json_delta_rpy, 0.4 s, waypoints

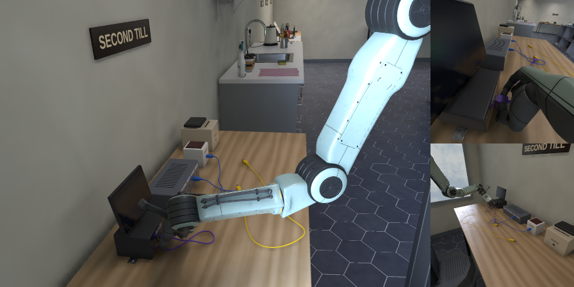R 638 123 27, 48 -1 -87, -5 -100 -1, 5, tips 19 40 128, 25 74 131, 8 54 75, -14 52 67. Base. Camera 228 865 668, 29 -88 -38, -96 -29 -5

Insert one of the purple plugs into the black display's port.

{"arm": {"position": {"x": 9.0, "y": 3.0, "z": 0.9}, "rotation": {"roll": 0.8, "pitch": 1.3, "yaw": -1.5}, "grip": 0.00, "thumb": {"thumb_x": 6.7, "thumb_y": 24.5, "thumb_z": -13.2}, "index": {"index_x": 4.3, "index_y": -25.8, "index_z": -17.4}, "middle": {"middle_x": 0.0, "middle_y": -1.0, "middle_z": 0.2}, "ring": {"ring_x": 0.0, "ring_y": 0.0, "ring_z": -0.3}}}
